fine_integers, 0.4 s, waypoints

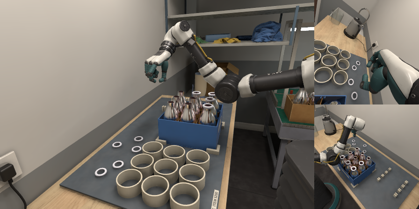R 566 -302 1216, 10 19 -98, 49 85 21, 11, tips 17 28 106, 18 66 108, 7 43 74, -10 40 66, -21 39 60. Base. Camera 408 422 1409, 20 -91 -36, -98 -20 -5
56630,-30206,121556,7917,29694,3191,1129,1741,2818,10634,1778,6593,10798,658,4301,7404,-960,3976,6587,-2119,3911,5983,0,0,0

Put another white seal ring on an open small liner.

62690,-22346,122556,11290,28964,1699,1161,1705,2776,10637,1705,6652,10851,656,4303,7326,-962,3980,6602,-2088,3931,5985,-5,-13,-1
